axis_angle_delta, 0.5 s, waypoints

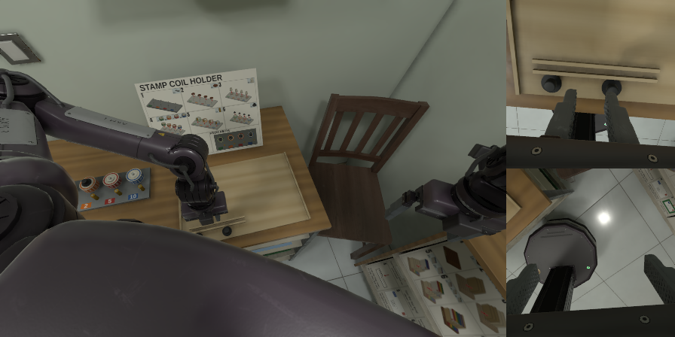R 372 -242 293, 0 0 -100, 0 -100 0, 110. L 267 223 103, 0 0 -100, 57 -82 0, 29. Base. Head 22 58. Camera 119 26 726, 49 20 -85, 38 -93 0

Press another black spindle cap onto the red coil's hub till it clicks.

right position: 0.0 -0.1 0.0; rotation: 0.62 -0.77 -0.13 0.1
left position: 0.3 -4.1 -4.4; rotation: -0.81 -0.08 0.58 0.3
base: 0.0 0.0 0.0
